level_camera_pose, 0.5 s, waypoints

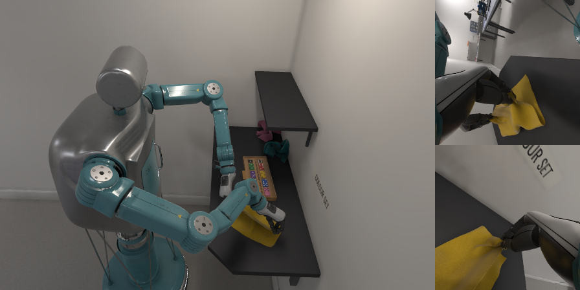R 246 899 627, 10 99 -9, 94 -12 -33, 0, tips 14 46 124, 22 51 126, 3 50 127. L 93 900 744, 47 87 -18, 36 0 93, 0, tips 9 -46 124, 22 -46 124, 3 -54 129. Base. Camera 961, 2 61 79, 100 -3 0
R561725407510599491594488467000t500500500i500500500m500500500 L523725436547587482536500593000t500500500i500500500m500500500 B500500500

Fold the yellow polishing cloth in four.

R558731402506600497593493464000t507538477i495469482m503484490 L520731431t512458476i495526484m503520488 B500501500
